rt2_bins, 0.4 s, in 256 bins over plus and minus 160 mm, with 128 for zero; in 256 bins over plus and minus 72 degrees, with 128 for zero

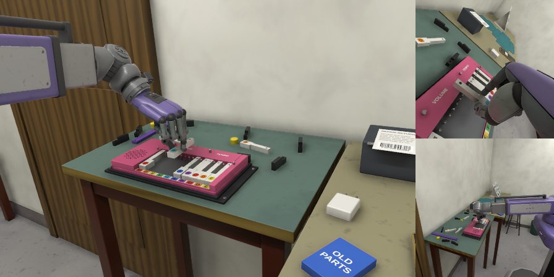R 606 -79 930, 0 -13 -99, -6 -99 13, 0, tips 16 33 122, 16 64 122, 7 34 78, -8 30 71, -17 31 63. Base. Camera 31 -453 1214, 83 42 -37, 43 -90 -7

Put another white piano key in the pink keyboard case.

0 117 126 122 128 128 122 255 128 128 128 128 128 128 128 128 128 128 128 128 128 128 128 128 128 128
